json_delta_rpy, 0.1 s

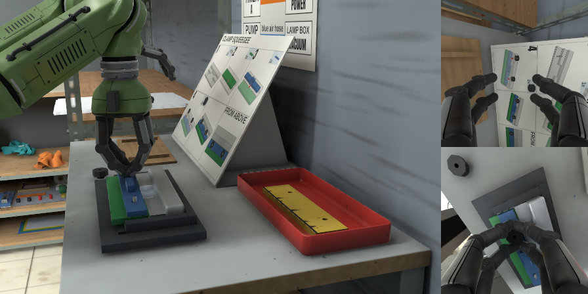R 431 -47 927, 0 0 -100, 90 -43 0, 0, tips 20 -6 146, 18 4 146, -18 9 147, -18 2 143. L 559 279 1023, 69 12 -71, 72 -9 68, 55, tips 18 35 146, 18 -35 147, -18 -35 146, -18 35 147. Base. Camera 330 -816 1155, 32 91 -25, 94 -33 -2

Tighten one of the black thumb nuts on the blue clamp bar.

{}
